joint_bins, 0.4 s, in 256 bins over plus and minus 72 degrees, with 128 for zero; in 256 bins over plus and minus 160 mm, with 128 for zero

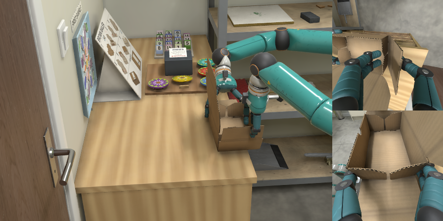R joints 94 68 -59 80 135 -62 19, 606 -118 30, 0 82 -57, 100 0 1, 126, tips 0 -74 145, 12 74 146, -12 73 146. L joints 115 62 -58 91 102 -91 -32, 569 116 108, 4 -28 -96, 0 96 -28, 34, tips 0 30 147, 12 -22 147, -12 -22 147. Torso joints 314. Base. Camera 820 1253 801, 0 -88 -48, -100 2 -4

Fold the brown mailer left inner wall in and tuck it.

128 128 128 128 128 128 128 234 128 128 128 128 128 128 128 128 128 104 148 149 127 152 145 100 77 128 127 127 128 125 128 128 125 128 128 128 128 128
